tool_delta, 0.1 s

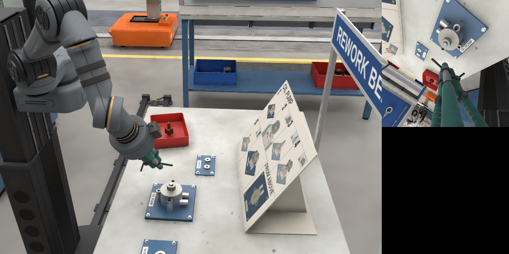R -104 666 896, 28 83 48, -27 54 -80, 11. Camera 794, 0 52 85, 100 1 0

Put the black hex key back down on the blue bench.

R479480511488490479490
